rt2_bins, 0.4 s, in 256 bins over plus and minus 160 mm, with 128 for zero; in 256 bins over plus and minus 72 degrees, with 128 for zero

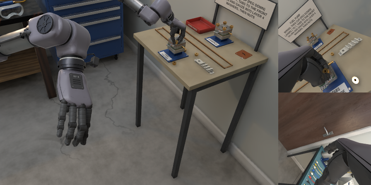R 338 -368 291, -13 -48 -87, 90 -42 9, 96, tips 15 -12 123, 26 105 124, 5 106 125, -16 106 122, -40 102 103. L 266 464 103, -1 0 -100, -52 -85 0, 10, tips 15 -35 124, 22 -60 125, 5 -60 125, -11 -40 62, -27 -38 56. Base. Camera 700 -662 797, -37 65 -66, 86 52 3

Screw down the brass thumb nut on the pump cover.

0 128 128 128 128 128 128 0 128 128 128 128 128 128 128 128 128 128 128 128 128 128 128 126 128 128 128 129 53 255 128 128 128 128 128 128 128 128 128 128 127 125 128 127 125 128 128 128
